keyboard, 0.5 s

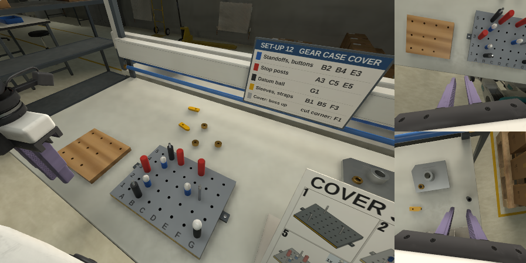R 601 345 117, 4 100 4, 67 0 -74, 37. L -313 335 225, 1 100 1, 97 -1 -23, 27. Base. Camera 500, 0 67 74, 100 0 0

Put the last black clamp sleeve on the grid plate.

R> d43 f68 s5 k3 e2 j2 L> a68 f1 s13 q18
